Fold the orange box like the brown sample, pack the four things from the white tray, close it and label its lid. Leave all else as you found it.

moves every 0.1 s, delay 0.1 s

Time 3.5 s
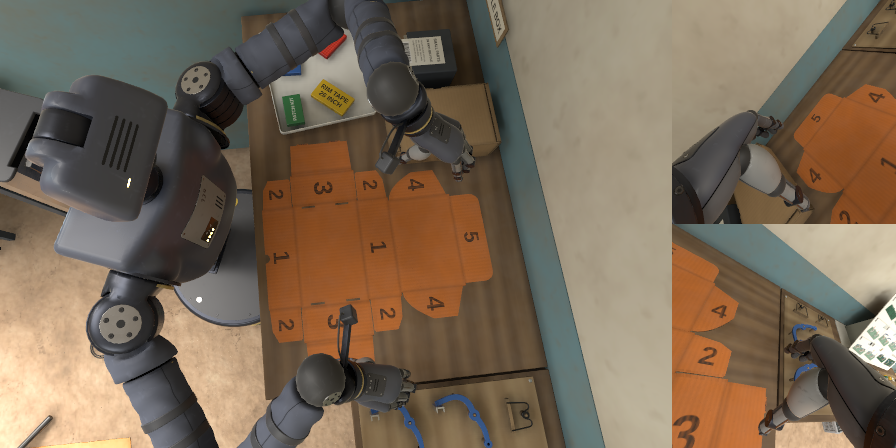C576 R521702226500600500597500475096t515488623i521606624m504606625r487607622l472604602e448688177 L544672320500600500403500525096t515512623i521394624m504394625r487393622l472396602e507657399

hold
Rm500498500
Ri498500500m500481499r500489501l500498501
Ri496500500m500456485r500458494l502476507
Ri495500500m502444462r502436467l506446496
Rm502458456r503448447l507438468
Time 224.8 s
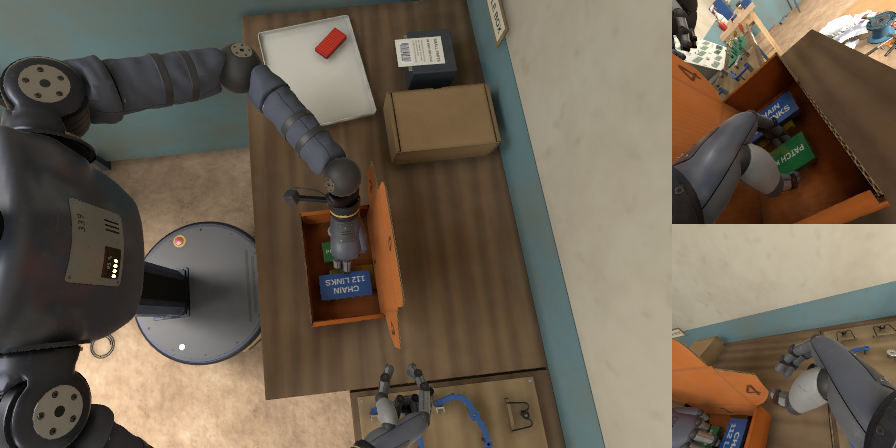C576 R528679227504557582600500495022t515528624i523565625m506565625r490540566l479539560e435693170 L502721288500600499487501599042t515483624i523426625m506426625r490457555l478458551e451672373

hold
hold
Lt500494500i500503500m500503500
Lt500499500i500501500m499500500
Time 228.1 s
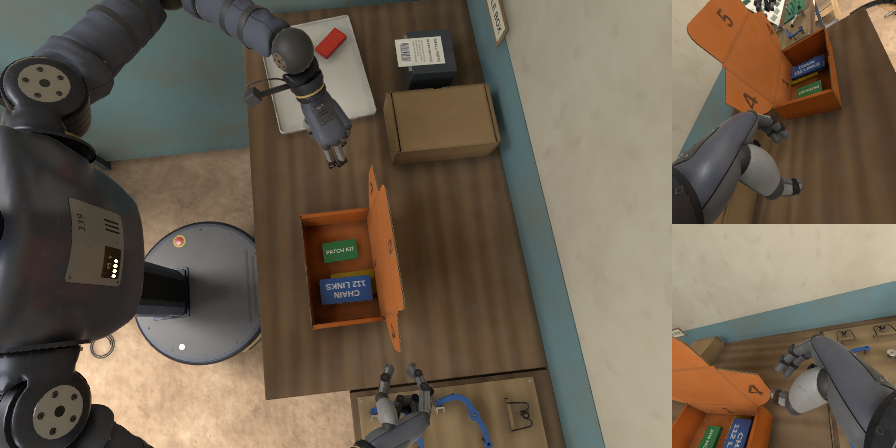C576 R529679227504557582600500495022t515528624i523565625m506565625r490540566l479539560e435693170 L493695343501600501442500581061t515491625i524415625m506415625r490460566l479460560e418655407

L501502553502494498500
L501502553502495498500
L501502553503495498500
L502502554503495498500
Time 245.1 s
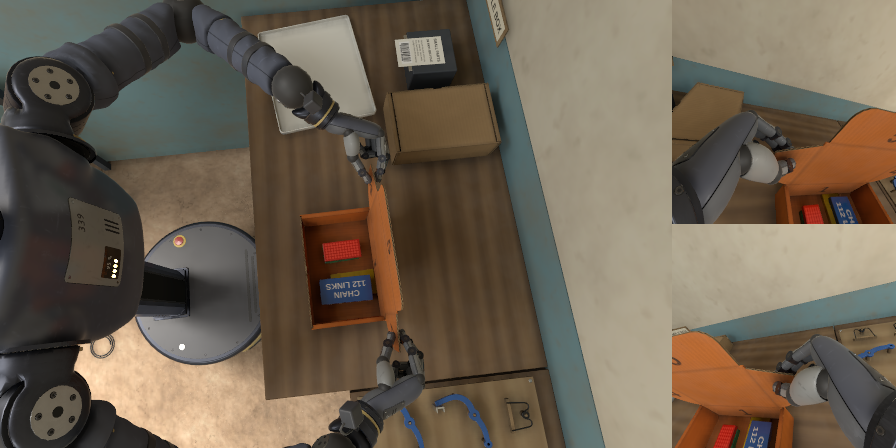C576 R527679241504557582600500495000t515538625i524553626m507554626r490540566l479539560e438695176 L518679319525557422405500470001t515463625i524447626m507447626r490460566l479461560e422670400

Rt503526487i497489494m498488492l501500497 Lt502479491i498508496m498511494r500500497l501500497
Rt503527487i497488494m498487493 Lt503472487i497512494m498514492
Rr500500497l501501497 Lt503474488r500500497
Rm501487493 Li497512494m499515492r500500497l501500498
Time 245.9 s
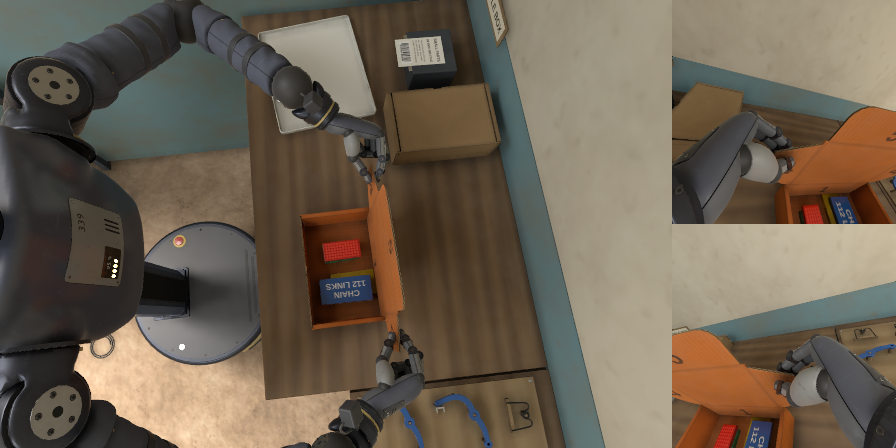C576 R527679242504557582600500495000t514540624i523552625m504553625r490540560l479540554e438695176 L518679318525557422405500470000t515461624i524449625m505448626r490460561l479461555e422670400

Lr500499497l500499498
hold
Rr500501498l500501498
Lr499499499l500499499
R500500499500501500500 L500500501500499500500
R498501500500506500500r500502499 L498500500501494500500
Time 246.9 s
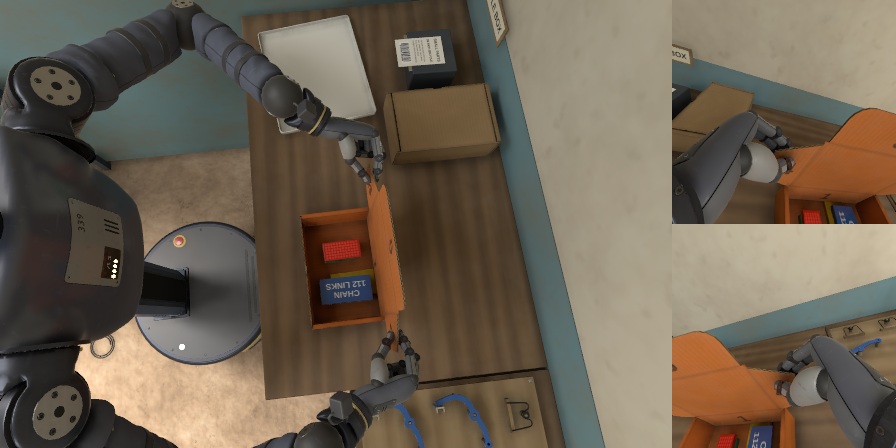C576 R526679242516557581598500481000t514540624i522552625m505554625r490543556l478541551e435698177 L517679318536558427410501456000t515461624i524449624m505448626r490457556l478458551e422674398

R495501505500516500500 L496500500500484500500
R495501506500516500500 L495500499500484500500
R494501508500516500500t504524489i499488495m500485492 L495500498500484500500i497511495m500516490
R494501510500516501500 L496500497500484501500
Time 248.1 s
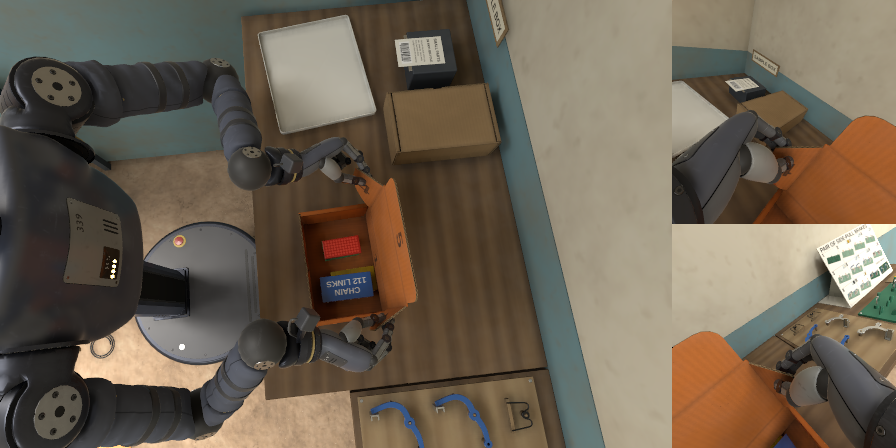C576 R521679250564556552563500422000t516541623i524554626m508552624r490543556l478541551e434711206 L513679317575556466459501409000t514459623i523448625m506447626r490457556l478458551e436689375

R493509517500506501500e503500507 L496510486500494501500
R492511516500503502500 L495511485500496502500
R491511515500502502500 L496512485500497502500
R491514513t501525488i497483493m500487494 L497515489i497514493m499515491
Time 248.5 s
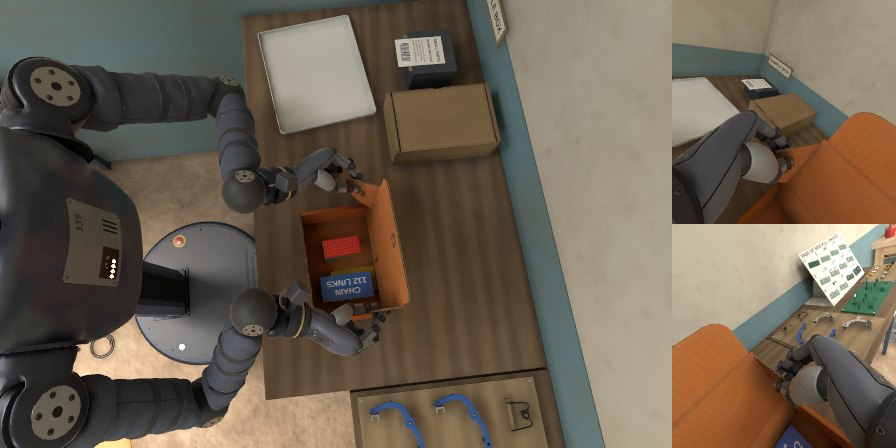C576 R517680254571556543552499415000t517541624i523556626m505553624r490543556l478541551e435711210 L509680313579556475470500405000t515460624i523448625m505448625r490457556l478458551e439692366

R492515510 L497516494500500502500
R493516508 L496517496t502473488m499512493
R493517507 L497517495
R494518506 L497518495
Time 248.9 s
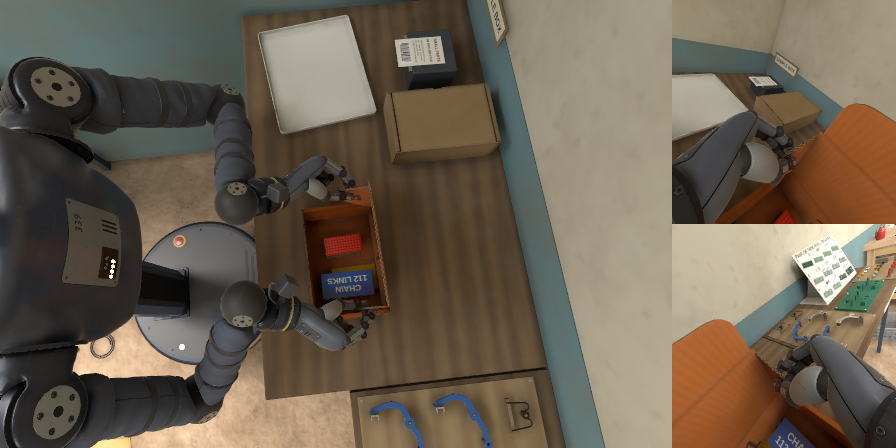C576 R513682255572555541550499413000t518542623i523558626m503553625r490543556l478541551e431713211 L505682311580555478473500404000t518462624i527449625m507450624r490457556l478458551e438694364

R494517506 L497517495e491509498
R494519506 L496519495e486514495
R494521505 L496521495e481517494
R494522505e481504496 L495522496t500472487i493514493m498511493e478518493
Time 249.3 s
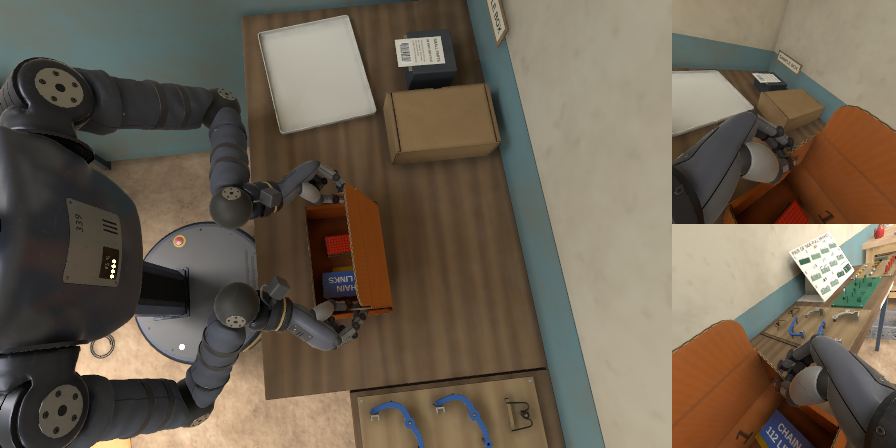C576 R509687255572556541550499413000t518542623i523558627m503553625r490543556l478541551e426715209 L502687311580555478474500404000t518462624i527449625m507450625r490457556l478458551e434698363

R494523505 L496523497e478517494
R497521505 L499521498t499472487i492515493m498510494e481514495
R500519504 L501519497e484510496
R501518503 L501517497e486508497
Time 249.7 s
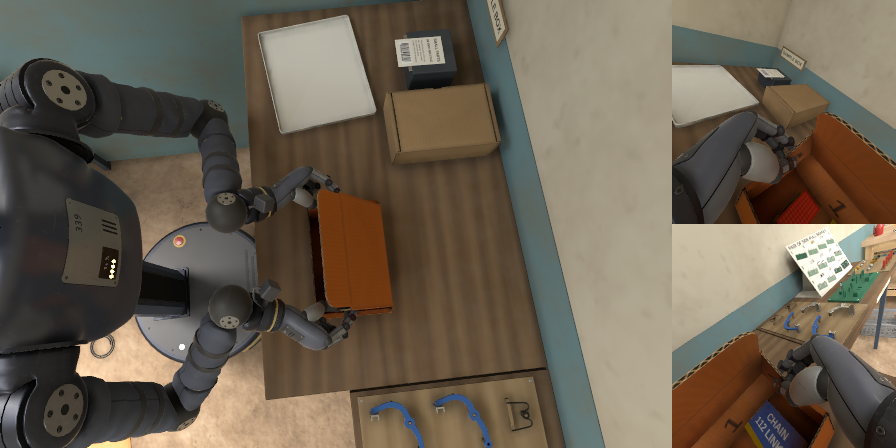C576 R505693254572556542551499414000t518542623i523557626m503553625r490543556l478541551e419716206 L499693311581555478474500403000t519462624i529448625m506450624r490457556l478458551e426705361

R500517503 L500516497i491517492m500510494e487507498
R499516503 L499515497e487507498
R500515503 L500514497e487506498
R501511503 L501510498t499472487i499513494m499510495e492503499
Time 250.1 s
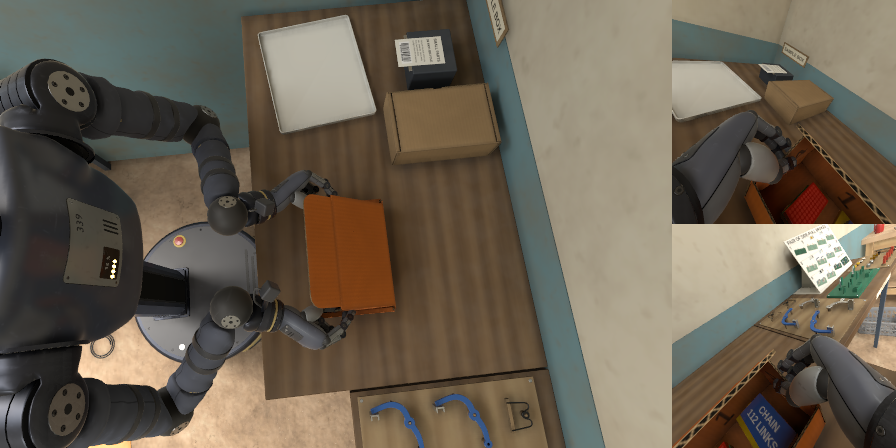C576 R504698254572556542551499414000t517541623i523557626m503553625r490543556l478541551e415717204 L498698310580556478474500404000t518462624i521448625m506450624r490457556l478458551e420708359

R501507502 Lt499472487i501512495e497501501
hold
L502503498
Rt501519492i498487495m502490494 Lt497472487i497514494m498510495
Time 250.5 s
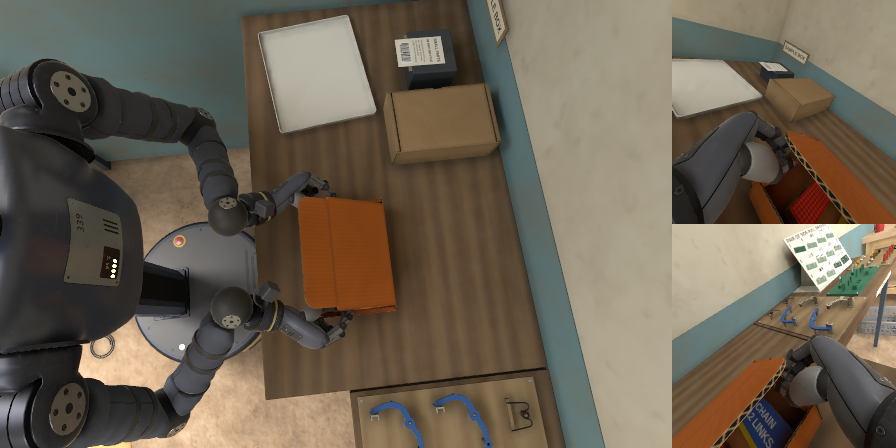C576 R504700254572556542551499414000t517541623i523557626m503553625r490543556l478541551e414717203 L497700311580556478473500404000t518462624i523448625m507449625r490457556l478458551e418709359

Rt500507498i500496499m501497499
Rt500499500i500501500m499501500
Rt499498500i499502500m498502500
Rt499497500i499503500m499504500
Rt500496500i499504500m499504500
Rt499488500i500513499m500515500r500498504l501499504
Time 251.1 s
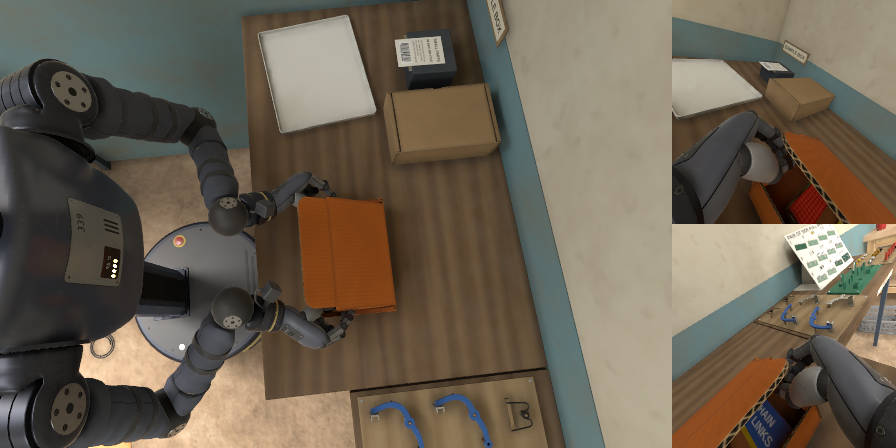C576 R504700254570557543552500414004t517538624i523560627m503555625r490543556l478541551e414717203 L498700310580556478473500404000t517461624i521448625m506449625r490457556l478458551e418709359

Rt499487500i500514498m502518500l500499503 Lt497473487i500513494m499511494
Ri501509499m503519500r500498507l501498506
Rt499495500i501501499m504509500l500499503
Ri501497500m502499500r500500502l500500503 Lt495472487i496513494m498509495
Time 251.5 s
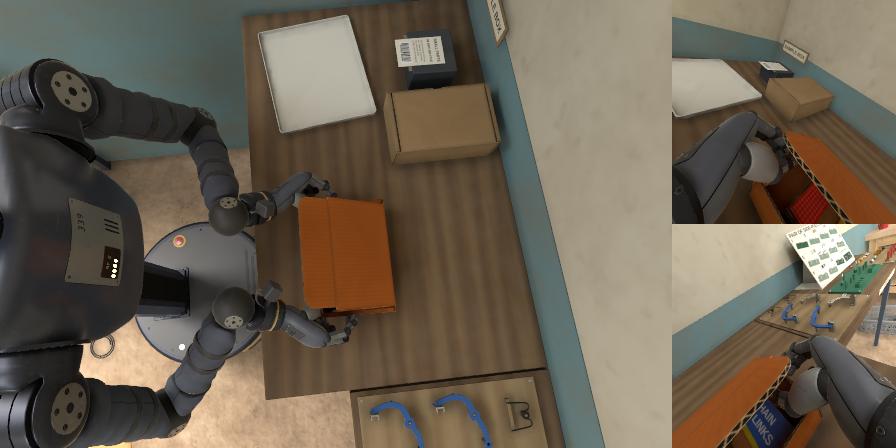C576 R504701255570557543552500415032t516526624i523573625m504572625r490541560l478540554e414717203 L498700310579557478473500404000t518462624i524448625m508449625r490457556l478458551e418709359

Rm501495500r500500502l500500502
Rr500500502
Rl501500502
R499500500r500500502
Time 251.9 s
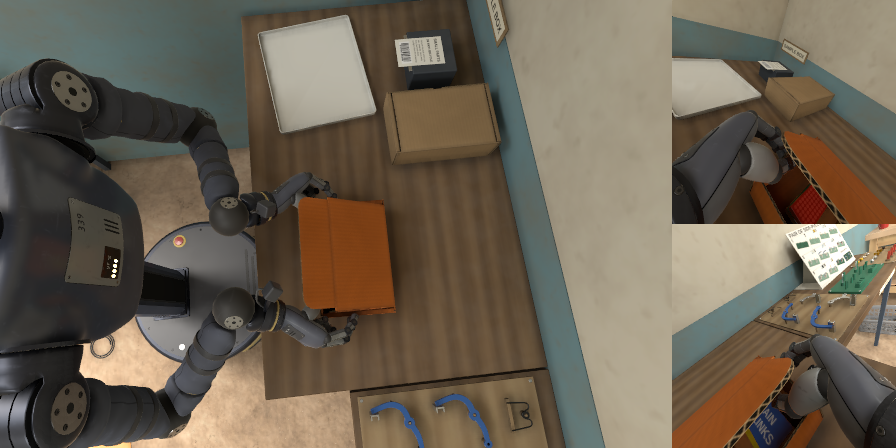C576 R504701255570557543552500415031t515524624i524570625m506570625r490541564l478539558e414717203 L498700310579557477473500404000t517461624i522448625m507449625r490457556l478458551e418709359

R493498496500495500500l501500501 Lt494473487m498510495
R487496491500490500500
R487494486500485500500
R492494484500483500500
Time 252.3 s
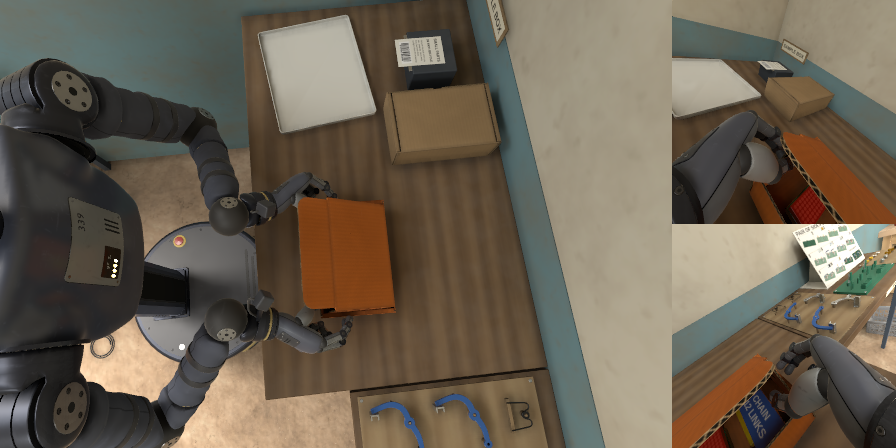C576 R501700253565557550561500420031t515524624i524570625m506570625r490541566l479539559e411715198 L498700310579557477472500404000t516461624i522448625m506449625r490457556l478458551e418709359

R499494483500481500500
R505495482500481500500e502466442
R509495482500481500500
R509496482500481500500
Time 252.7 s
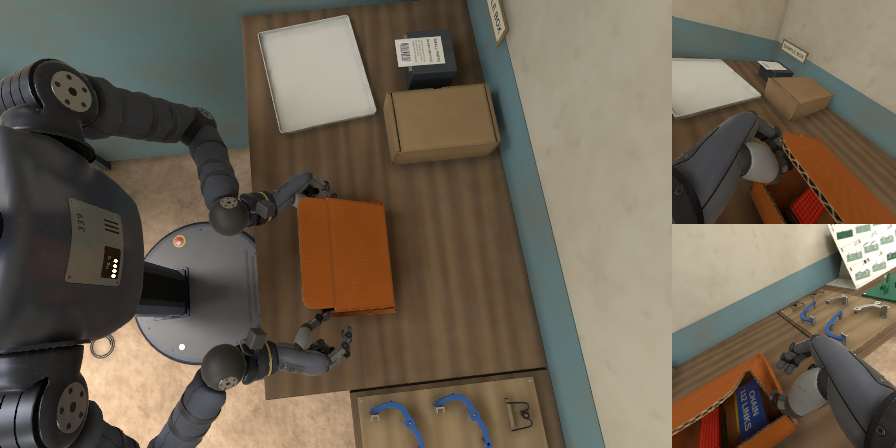C576 R500697246549558565580500440031t515524624i524570625m506570625r490541566l479539559e410705175 L498700310579557477472500404000t516461624i522448625m506449625r490457556l478458551e418709359

R509496482500481500500
R509495482500481500500 Lt494473487i499513495
R510495485500481500500
R511495489500480500500
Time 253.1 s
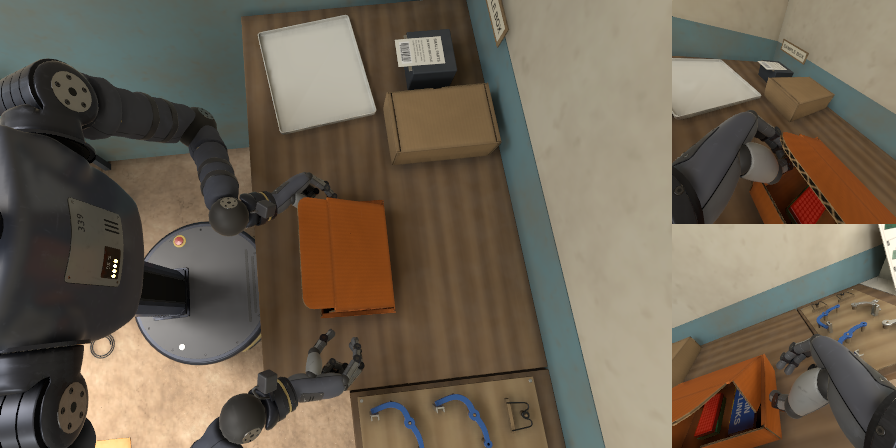C576 R503695239529558576593500465031t515524624i524570625m506570625r490541566l479539559e412685155 L498700310579557477472500404000t516461624i523447625m506449625r490457556l478458551e418709359

R513494493500480501500
R516493496499481500500
R519493501498482500500
R520494506498482500500
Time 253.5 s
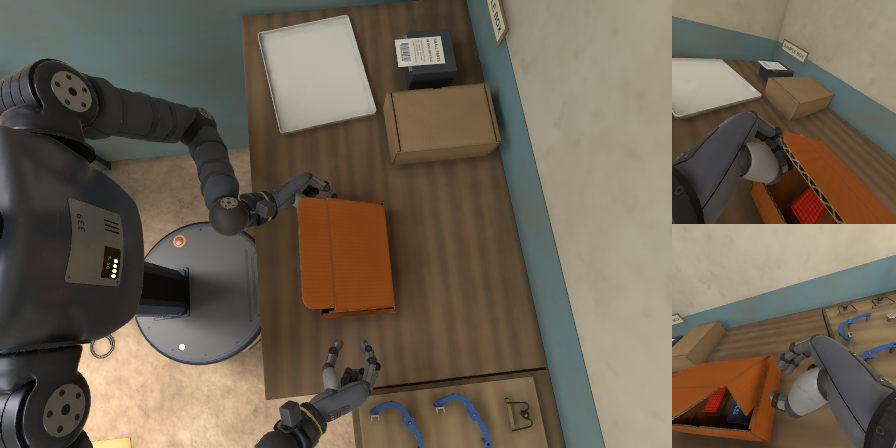C576 R508693237507559580600499492031t515524624i524570625m506570625r490541566l479539559e421663145 L498700310579557477473500404000t516462624i524448625m506449625r490457556l478458551e418709359

R520493512498481500500
R521493515498481499500 Lt493473487
R521492517497480499500
R521492517497480499500
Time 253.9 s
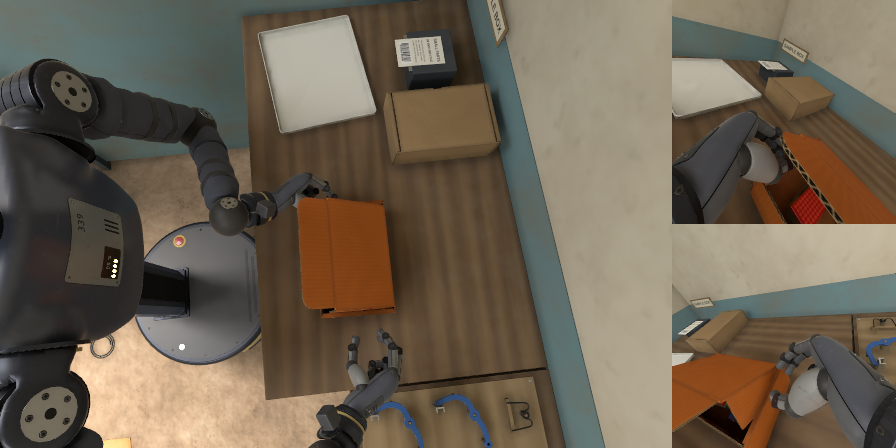C576 R517690241485561578598499519031t515524624i524570625m506570625r490541566l479539559e433667151 L498700310579557477473500404000t516462624i524447625m506449625r490457556l478458551e418709359

R521492517497481499500
R521493517497482499500
R520494520497481499500
R518497524497481499500 Lt492473486
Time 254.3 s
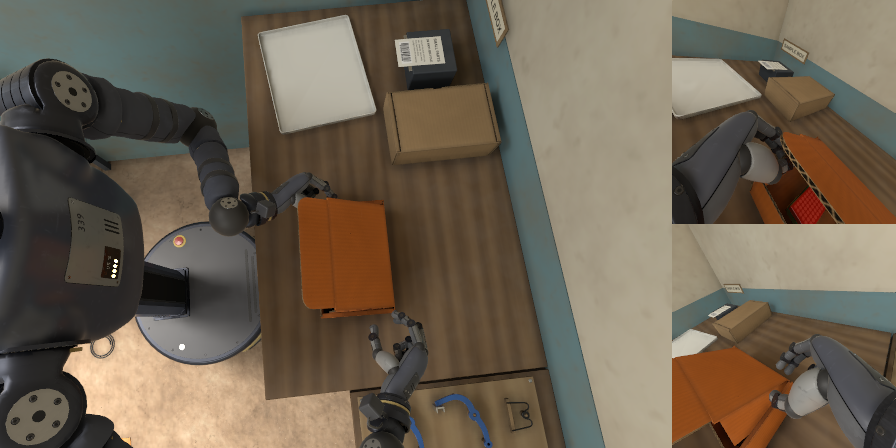C576 R525686248465565568589499546031t515524624i524570625m506570625r490541566l479539559e450672164 L498700310579557477473500404000t516462624i524447625m506449625r490457556l478458551e418709359

R510502531497484499500
R503507536498486498500
R498510538498488498500
R496511537498490499500
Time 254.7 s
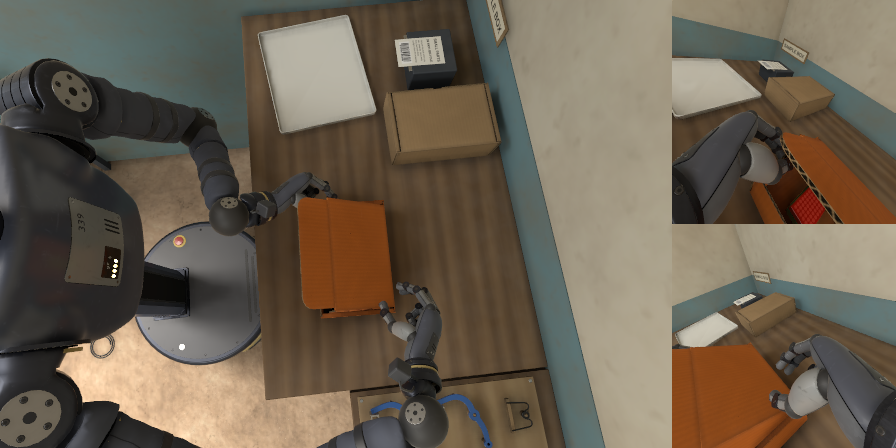C576 R528688262451568555575500566031t515524624i524570625m506570625r490541566l479539559e464672180 L498700310579557477473500404000t516462624i524448625m506449625r490457556l478458551e418709359

R495511534499492499500
R496510528499494499500
R498506516500496499500
hold
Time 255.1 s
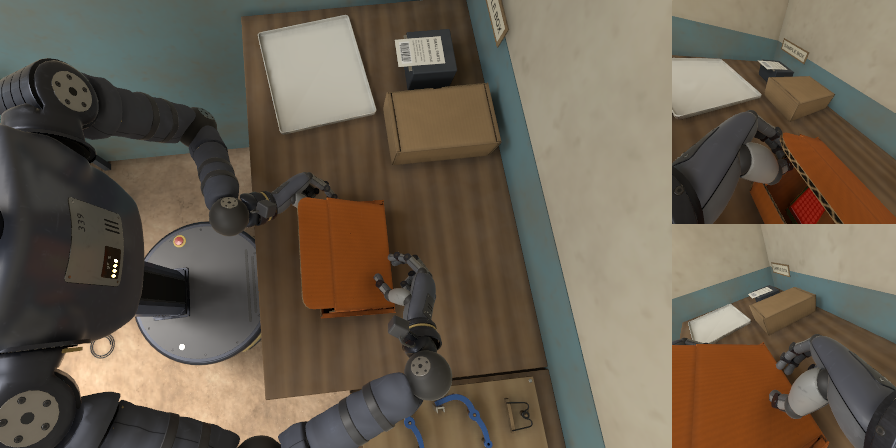C576 R526692275446569548567500574031t515524624i524570625m506570625r490541566l479539559e469674192 L498700310579557477473500404000t516462624i524448625m506449625r490457556l478458551e418709359

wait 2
Lm499508496
Lt497480492i498509496m500506497
Lt497493498i499503499m500502499
Lt500501500i500499500m500499500
Lt499502500i500498500m500498500
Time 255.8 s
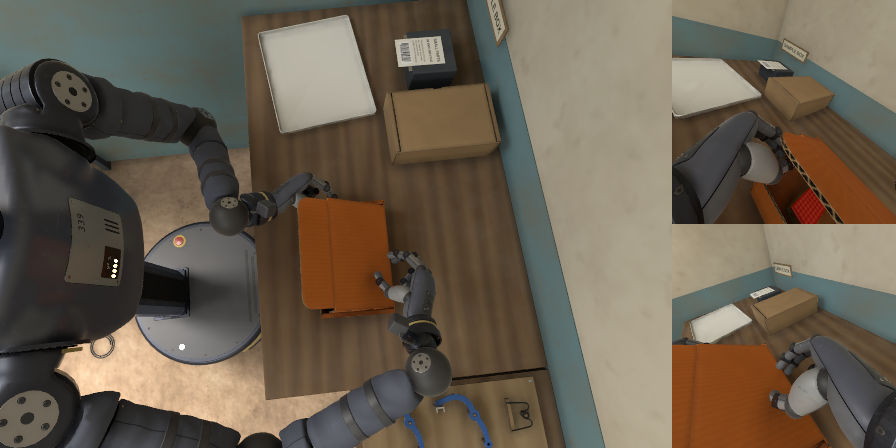C576 R526692275446569548566500575031t515524624i524570625m506570625r490541566l479539559e470674193 L498701310579557477472500404000t517462624i524447625m507449625r490457556l478458551e418709359

Lt499503500i500497500m500496500
Lt499504500i500496500m500496500
Lt499509500i501488500m500487500r500502504l501502504
Lt499506500i500487499r500501504l500501503
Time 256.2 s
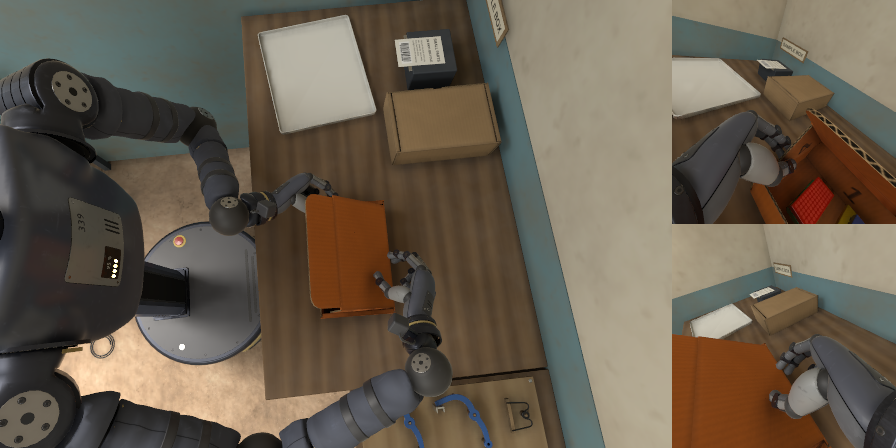C576 R526692275446569548566500575031t515524624i524570625m506570625r490541566l479539559e469674193 L498701310579557477472500404006t516466624i524443626m506446625r490457556l478458551e418709359

Li500491499r500502507l501502506
Li500498500r500500504l500501503
Li500502500r500500503l500500503
Lr500500502l500500502
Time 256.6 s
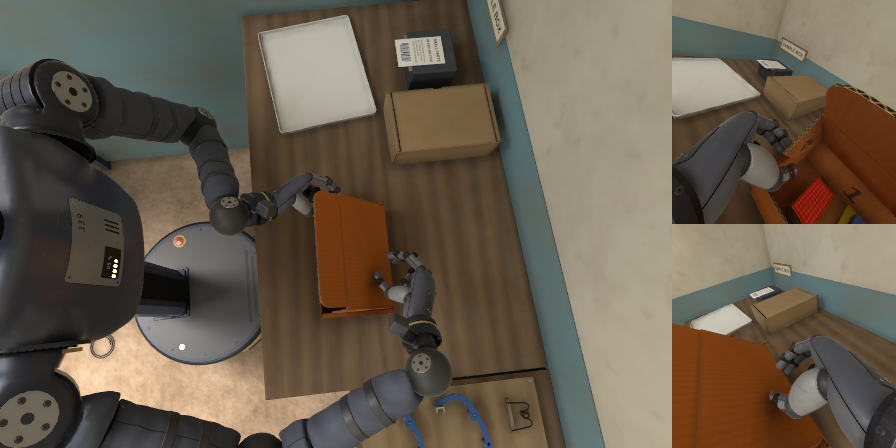C576 R526692275446569548566500575031t515524624i524570625m506570625r490541566l479539559e469674193 L498701310579557476471500404023t515472624i524432625m507434625r490459562l478460556e418709359

Li500501500r500500502
Lr500500502
L498499499501500500500r500500502l501500501
L492497497502501501500r500501501e494505492
L485494494503501502500r500501501e489509485
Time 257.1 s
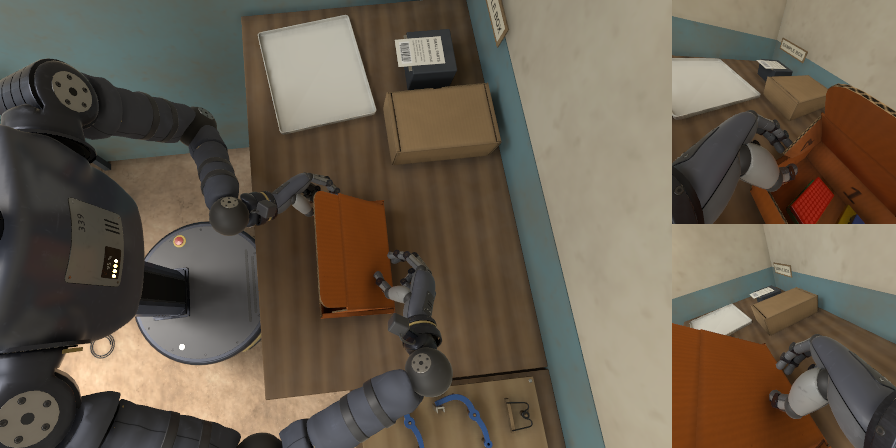C576 R526692275446569548566500575031t515524624i524570625m506570625r490541566l479539559e470674193 L498701310579557477471500404023t515472624i524434625m507434625r490459565l478460558e418709359

L480493490505501502500e488510481
L480492487508502502500e491509479
L484491482512503501500e500505478
Rt499499501 L488491476515503501500e506503475
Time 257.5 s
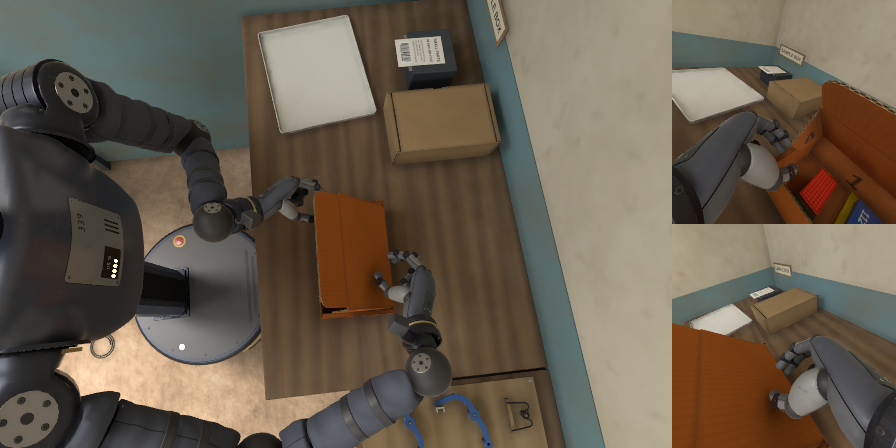C576 R526692275446569548566499575030t516524624i524570625m506570625r490541566l479539559e470674193 L490698306576561480469507405024t515472624i524433625m507434625r490460566l479460559e413713352

L491491474518503500500i500501500e506503472
L492492474518504500500e502503472
Rt499498500 L493492475518505501500e500503473
L494490476518506501500e499502475
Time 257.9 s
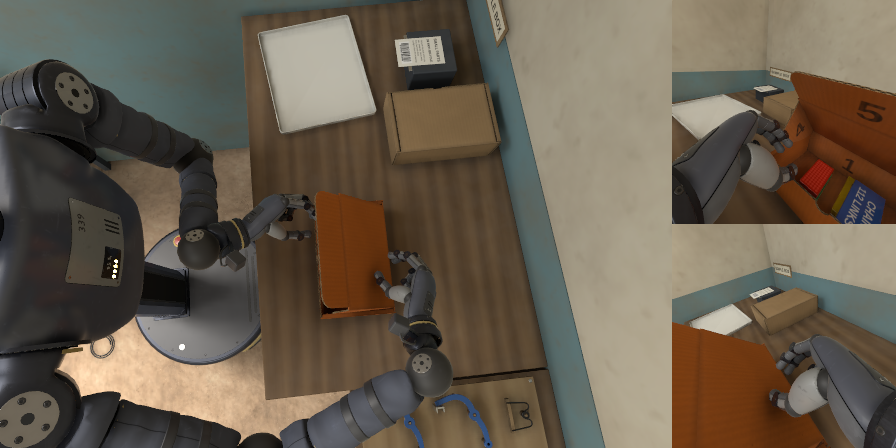C576 R526692275446569548566500575030t516525624i524570625m506570625r490541566l479539559e470674193 L486694296575565492464529411023t515472624i524434625m507434625r490460566l479460559e415714341

Rt499497500 L495489476517507500500e499501478
L496487477516508500500e499500481
Rt498497501 L498485479516509500500
Rt498496501 L499483480516509500500e520492494
